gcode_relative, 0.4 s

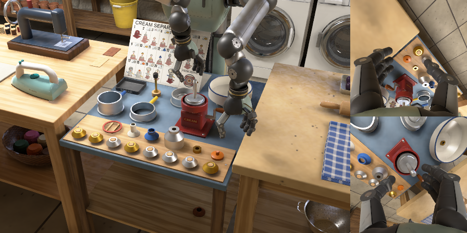R 451 116 253, -18 12 -98, -80 56 21, 60, tips 0 -40 145, 23 36 147, 0 38 147, -23 36 147. L 686 363 204, 0 0 -100, 69 -73 -1, 69, tips 0 44 145, 23 -43 147, 0 -43 147, -23 -43 147. Base. Camera 1735 573 1010, -76 -31 -58, -37 93 -1

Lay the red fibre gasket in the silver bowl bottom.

T1 G91 G1 X39.4 Y-80.8 Z-23.9 A-1.9 B-2.7 C0.0 S96.6
T1 M100 (thumb) 0.0 -14.2 0.3
T1 M100 (index) 0.0 14.4 0.3
T1 M100 (middle) 0.0 14.2 0.4
T1 M100 (ring) 0.0 14.4 0.3
T2 G91 G1 X0.1 Y-0.3 Z-0.1 A0.0 B0.0 C0.0 S70.0
